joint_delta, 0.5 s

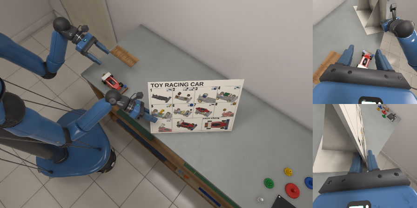R joints 4 -2 121 138 75 7, 521 -389 90, 53 -69 -49, -47 -73 50, 20. L joints -14 12 137 37 -101 158, 469 -17 219, 41 -71 -57, -87 -50 0, 64. Torso joints 557. Base. Camera 344 -700 1002, 23 36 -90, 83 -56 -2

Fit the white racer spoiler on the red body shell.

R492507493488510513480 B500500500
